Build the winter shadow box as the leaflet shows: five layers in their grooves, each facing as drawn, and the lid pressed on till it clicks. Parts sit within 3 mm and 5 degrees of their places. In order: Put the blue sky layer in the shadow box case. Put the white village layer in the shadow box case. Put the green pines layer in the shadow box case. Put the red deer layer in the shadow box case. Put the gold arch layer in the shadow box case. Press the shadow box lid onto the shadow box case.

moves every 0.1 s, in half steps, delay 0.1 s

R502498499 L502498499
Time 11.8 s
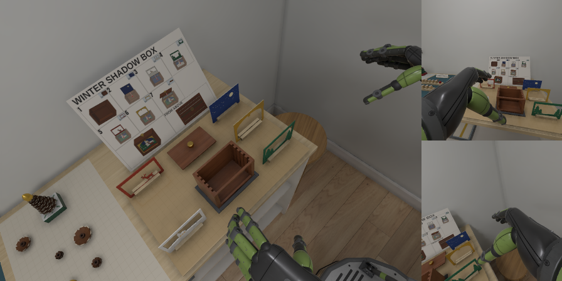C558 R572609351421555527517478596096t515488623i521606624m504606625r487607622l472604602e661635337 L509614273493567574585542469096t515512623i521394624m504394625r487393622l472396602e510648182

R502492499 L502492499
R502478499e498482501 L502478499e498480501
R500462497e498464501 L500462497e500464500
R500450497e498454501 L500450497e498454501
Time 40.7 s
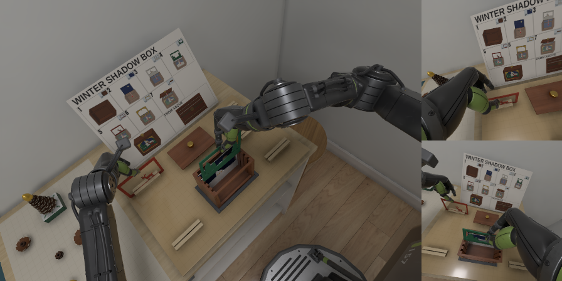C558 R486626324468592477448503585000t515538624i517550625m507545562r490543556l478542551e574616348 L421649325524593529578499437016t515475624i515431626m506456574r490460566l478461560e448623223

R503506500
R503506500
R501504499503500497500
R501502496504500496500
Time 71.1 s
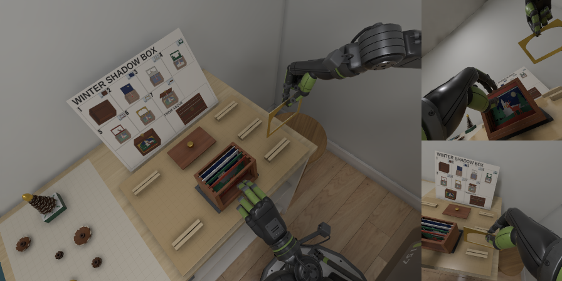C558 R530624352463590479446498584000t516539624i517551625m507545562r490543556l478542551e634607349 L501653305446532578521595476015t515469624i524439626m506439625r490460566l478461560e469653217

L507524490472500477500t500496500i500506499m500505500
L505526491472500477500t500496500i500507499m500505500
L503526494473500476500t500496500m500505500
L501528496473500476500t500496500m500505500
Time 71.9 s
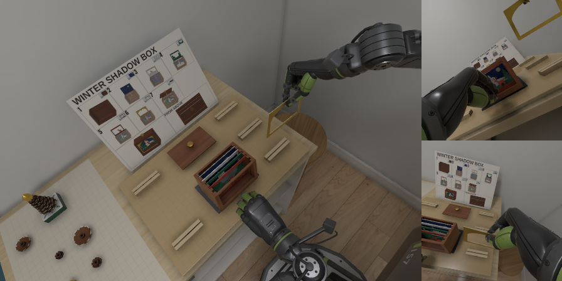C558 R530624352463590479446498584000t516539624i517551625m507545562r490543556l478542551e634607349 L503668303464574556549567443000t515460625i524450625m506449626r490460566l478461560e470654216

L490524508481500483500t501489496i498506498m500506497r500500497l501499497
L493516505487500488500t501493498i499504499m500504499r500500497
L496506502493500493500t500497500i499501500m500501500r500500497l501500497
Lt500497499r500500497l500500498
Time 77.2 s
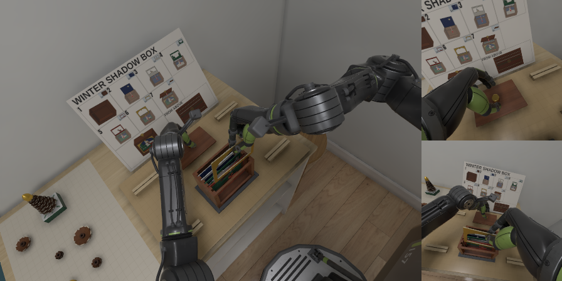C558 R493623319461590480448496585000t516539624i517551625m507545562r490543556l478542551e582613352 L457665355529593524565499424043t515482625i524424626m507424626r490460566l478461560e468633249

R488506486
hold
hold
hold
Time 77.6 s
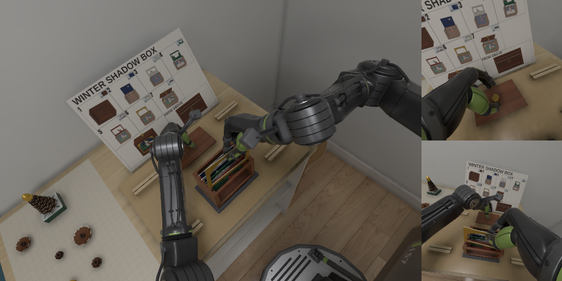C558 R491624317460590480448496585000t516539624i517551625m507545562r490543556l478542551e577614350 L458665355529593524565499424043t515482625i524424626m507424626r490460566l478461560e468633249

hold
L501498499
R503500497 L503498500
hold
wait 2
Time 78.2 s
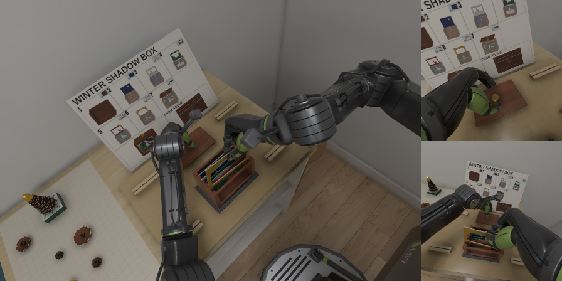C558 R491625317460590480448496585000t516539624i517551625m507545562r490543556l478542551e578614350 L458665356529593524565499424043t515482625i524424626m507424626r490460566l478461560e468633250

R501498501500496500500
R502502504501490501500e519496506
R503506506501490501500
R503506503
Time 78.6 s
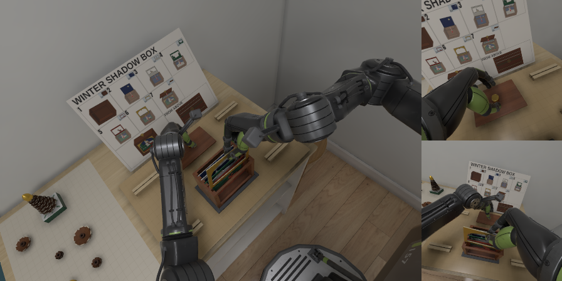C558 R491625318461590479444495583000t516539624i517551625m507545562r490543556l478542551e579614351 L458665356529593524565499424043t515482625i524424626m507424626r490460566l478461560e468633250

R501506499
R500506497
R500508497
R501506499
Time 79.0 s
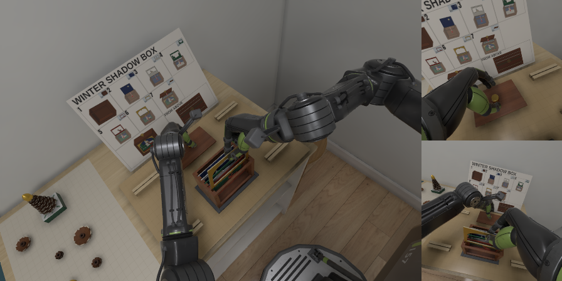C558 R491627318461590479443495582000t516539624i517551625m507545562r490543556l478542551e581615351 L458665356529593524565499424043t515482625i524424626m507424626r490460566l478461560e468633250

R501506499501500499500
R501504496506500497500
R498504493507500495500
R495502493505500494500
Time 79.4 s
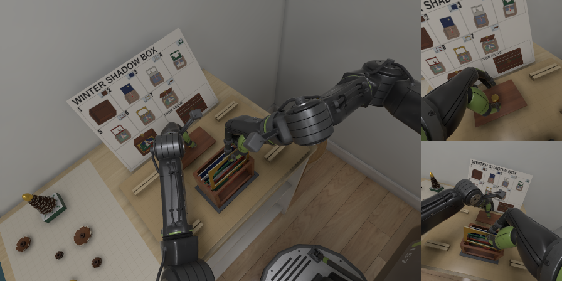C558 R491629318462591481443494582000t516539624i517551625m507545562r490543556l478542551e581615351 L458665356529593524565499424043t515482625i524424626m507424626r490460566l478461560e468633250

R495504493505500494500
R495506493504500496500
R497504494503500497500
hold
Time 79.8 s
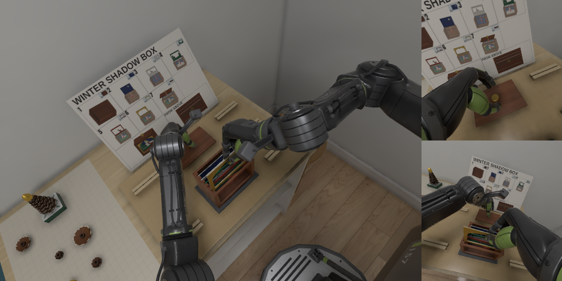C558 R490630317466593483443494582000t516539624i517551625m507545562r490543556l478542551e578614350 L458665356529593524565499424043t515482625i524424626m507424626r490460566l478461560e468633250

hold
hold
R501516499 L498512496t500493500i500507500m500506500
R500534497 L496528496499500501500
R500546497501500501500t501511496 L496532496t500493500i500507500m500506500
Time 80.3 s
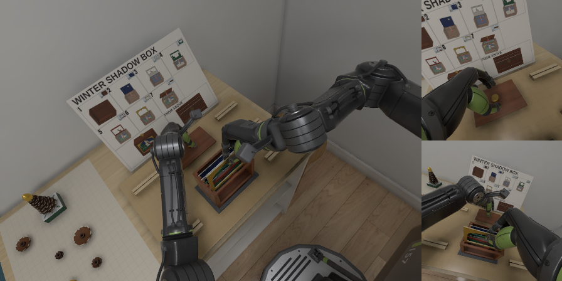C558 R490632317466593484443493582000t516539624i517551625m507545562r490543556l478542551e577615350 L458666355529593524565499424040t515481625i524426626m507425626r490460566l478461560e469634249

R501548499 L500526497t500494500i500507500m500506500
R503550497 L503514497t500495500i500507500m500506500e499500499
R501548496501500501500 Lt500494499i500507499m500506499
R501542496e511518497 L499496499t500499499i500507499m500506499
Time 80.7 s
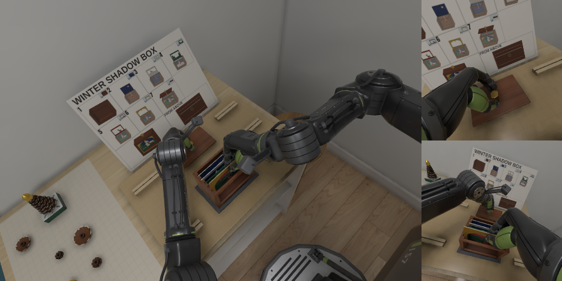C558 R490642317466593484443493582000t516539624i517551625m507545562r490543556l478542551e580621348 L457672355529593523565498424023t515473625i524436626m507434626r490460566l478461560e469635249

R500532497 Li500506500m500506500
R501516499 Lt500501500i499500500
R501504499 Lm500505500
Lt500496499i499503499m499501499
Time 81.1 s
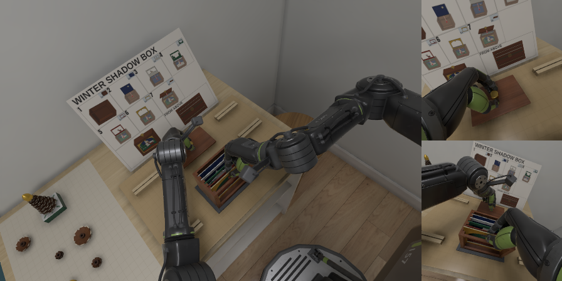C558 R490649317465592485443492581000t516539624i517551625m507545562r490543556l478542551e582624348 L457672355528593523565499424017t515473624i524441626m507440626r490460566l478461560e469635249

Lt501491498i500507499m499502498r500500498l501500498
Lt501492498i500506499r500500497
Lt501492498l501500497
R501498499500500500500 Lt501491498m500502499r500500497
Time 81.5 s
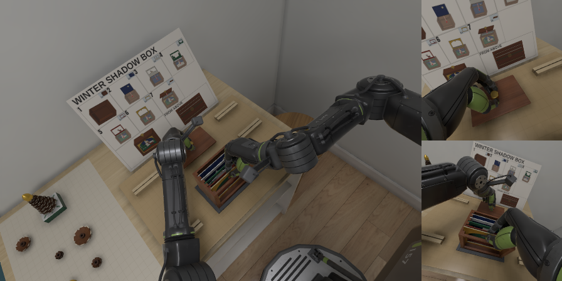C558 R490649317465592485443492581000t516539624i517551625m507545562r490543556l478542551e582624348 L457672355529593523565499424015t515472624i524442626m506441625r490460564l479461558e469635249

Li499505498r500500497l500500498
Lr500500497l500500498
hold
Rt501509497i501491496 Lt501491498r500500497l500499498
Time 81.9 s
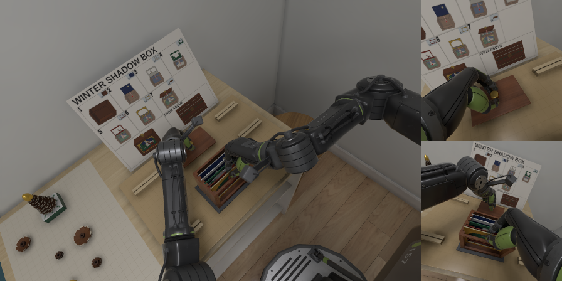C558 R490649317465592484443492581000t516539624i517551625m507545562r490543556l478542551e582624348 L457672355529593523565499424015t515472624i524442626m506442625r491460560l479461555e469635249

R501500499t500504499i500496499 L501480499t501485496i498508497m500505498r500499498l500499498
R501502499t500499500i500501500 L501456499t502482495i498510497m500506498r499499498l500499498
Rt500497500i500503500 L501428499i498511496m500507497l500499498
R501500499t500495500i499507501 L500410497t503481494i498512496m500508497r500499498
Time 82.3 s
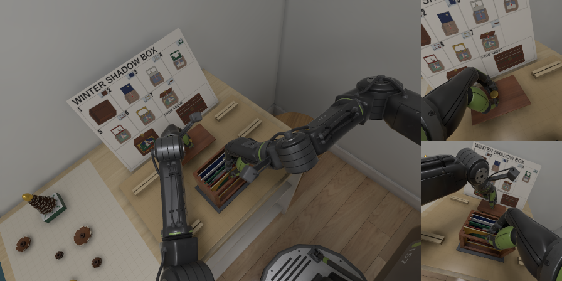C558 R490649317465592485443492581000t516538624i517551625m507545562r490543556l478542551e582624348 L457666355529593523565499424014t514471624i524442626m506442625r490459558l479459553e468633249

R501482499t499484500i498519499m500499504r500498503l501498502 L500396497t503479493i497513495m499509496l500499499
R504462498t499481500i498523498m500499506r500499503l500499503 L504392496t503477492i497513495m499509496r500499499
R516446512500498500500t499484500i499514498m500499508r500498506l501498505 L520406478r499498499
R533442532500496497500t500498500i500503500l500499504 L540422456
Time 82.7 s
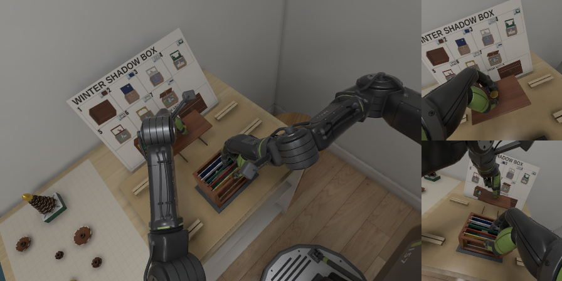C558 R490644317465592484442492581018t515523624i515569624m507544567r490542559l478541553e582623348 L457645355528593523566499424013t514470624i525442626m506443625r490458556l478458551e465626251

R552456553500496497500t500504501m499500505 L556456435i496514494e478512464
R564474566498494496500m500500502r500500502l500500502e596472525 L567482423
R570486574498494496500t500503500m500500502r500500502e608472517 L571498419
R570486574497494497500m500500502r500500502l501500502e607472508 L571502419
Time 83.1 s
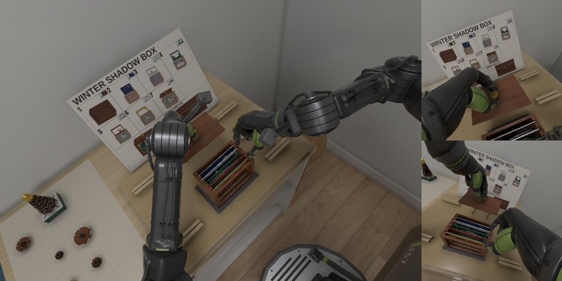C558 R502637329468593483439494579017t515524625i515569625m506543572r490541563l478540557e594617353 L469637341528593524566499425013t514470624i523442626m506443625r490457556l478458551e461628245

R570488572498494496500r500500502e605474501 L567508423
R570490572498494496500 L562514429
R569488573498494496500r500499501 L546520447
R569488573498494496500 L529526465
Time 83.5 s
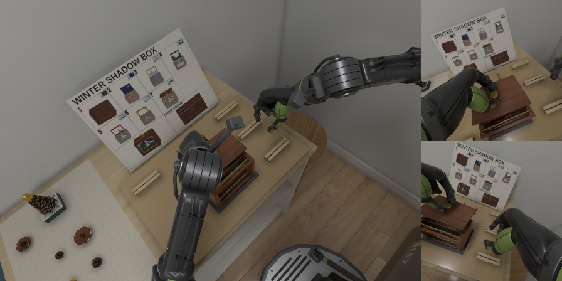C558 R517635345472594480436497577015t515525624i515569625m506543574r490541565l479540559e617611353 L482638325528593524566500425013t514470624i523442626m506443625r490457556l478458551e460635236

R564488569498494496500 L515518481
R558490561 L505506491
R546490547499496499500
R533494532
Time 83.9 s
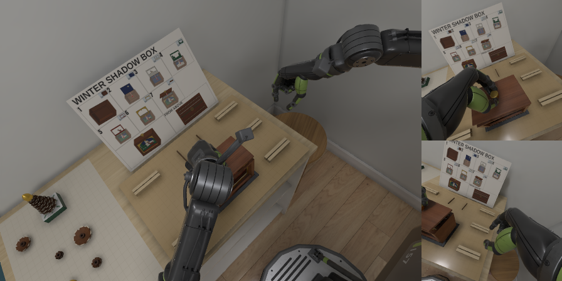C558 R530633360474594478433499574015t515525624i515569625m506543574r490540566l479540559e633605349 L485642322529593523566499425013t514470624i523442626m506443625r490457556l478458551e461638232

R518494516501498499500
hold
Lt504478492i498515494m500507497
R500498497
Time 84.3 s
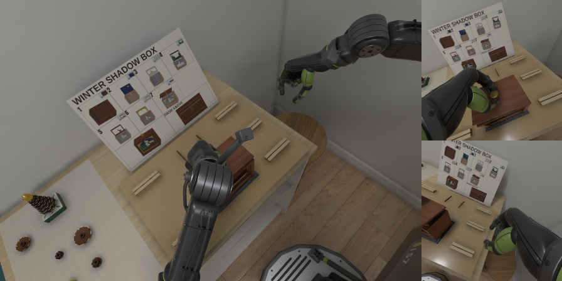C558 R534632363475594478432500573015t515525624i515569625m506543574r490540566l479540559e637604347 L485642322529593523565499424013t514470624i523442626m506443625r490457556l478458551e461638232

L500498497499500501500
L501502499497498503500
L504506498496494507500
L506508500496492507500
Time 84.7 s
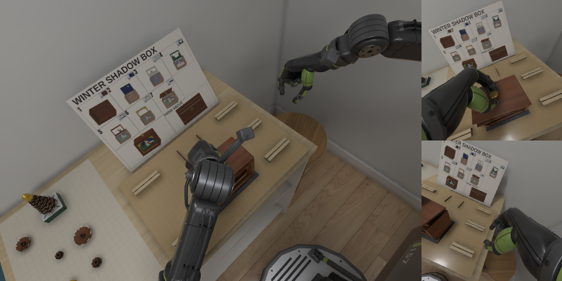C558 R534632364475594478432499573015t515525624i515569625m506543574r490540566l479540559e637604347 L485642322527594522566499425013t515470624i525442626m506443625r490457556l478458551e461638233

L503506500
L501504499499498501500
L500506497
L501506496i496516493
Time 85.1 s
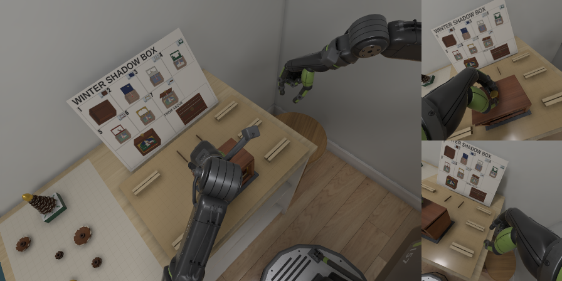C558 R534632364476594478432500573015t515525624i515569625m506543574r490540566l479540559e637604347 L486644323523595521569499427013t515470624i525442626m506443625r490457556l478458551e462638235

L501508496
L500506497
L500508497
L500512497
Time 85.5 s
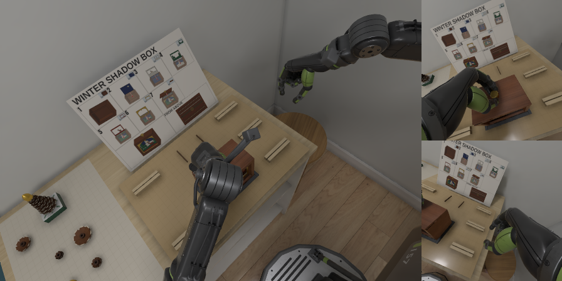C558 R534632363475594478432499573015t515525624i515569625m506543574r490540566l479540559e637604347 L486646323523595522569500427013t514470624i525443625m506443624r490457556l478458551e462639234

L500514497
L500516497
L500518497
L500520497t504477493m500506499
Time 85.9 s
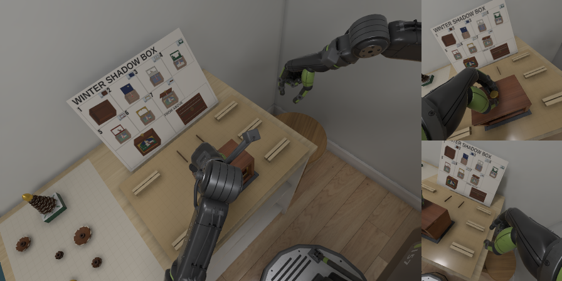C558 R534632363475594478432499573015t515525624i515569625m506543574r490540566l479540559e637604347 L486646323523595522569500427013t515471624i524443625m506443624r490457556l478458551e462639233

L500522497
hold
Lt502477493i497511496m500508496
hold
L501518499t502482495i498509497m500506497
L500512497t501494499i499503499m499502500
L500504497t500501500i500499500m499499501
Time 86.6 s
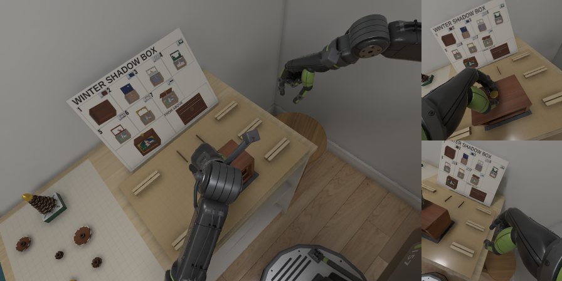C558 R534632363475594478432499573015t515525624i515569625m506543574r490540566l479540559e637604348 L486646322523595522569500427013t515471624i524443625m507444624r490457556l478458551e462639233

L500500497t500503500i500497500m500497501
L500494497t500504499i500495499m500494500
R500496497500500500500 L501478496t501515499i500480499m500480500r500502504l501502503
L498458493t500516500i500480500m500477500r500501503l500501503
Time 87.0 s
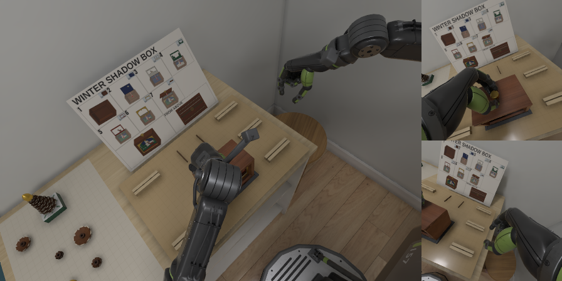C558 R534632364476594478432500573015t515525624i515569625m506543574r490540566l479540559e637604347 L485646323523595521569499427020t515475624i525440625m506441625r490457556l478458551e462639234

L488442481t500508500i499486500m500485500r500502506l500502505
L473438464500502500500r500500504l500501503
R500498494 L456452444t500498500r500500504l500500503
L444470428501502499500r500500502l501500502
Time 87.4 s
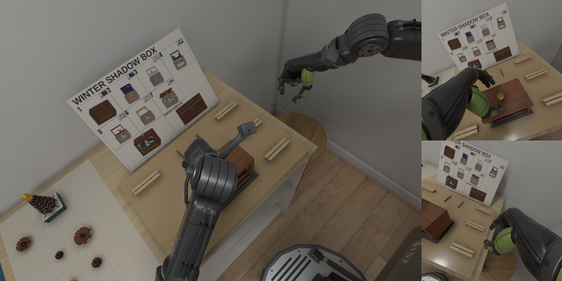C558 R534632364476594478432500573015t515525624i515569625m506543574r490540566l479540559e637604348 L483636319523595521568499427052t515487624i524421625m506420625r490459562l478461556e459635235

L441480422501504499500t500499501r500500502
L441480422r500500502l501500501e469488418
L443480423500502500500l500500501
L441482425499502499500r500501501l500500501
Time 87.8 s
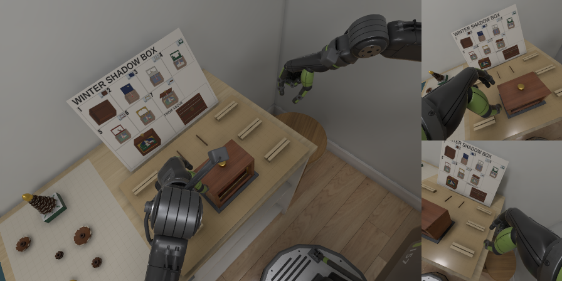C558 R534632363476594478432500573015t515525624i515569625m506543574r490540566l479540559e637604347 L470631304524595521567499426051t515486624i524420625m506420625r490459565l479461558e452633219

L446484429499504499500
L452484437r500501501
L465486452501502499500
L476490467
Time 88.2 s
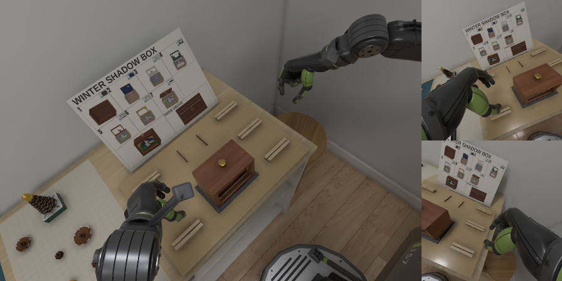C558 R534632363476594478432500573015t515525624i515569625m506543574r490540566l479540559e637604347 L458627289525595520566499425051t515486625i524420625m506420625r490460566l478461559e449630202

L488496484
L497498494
hold
hold
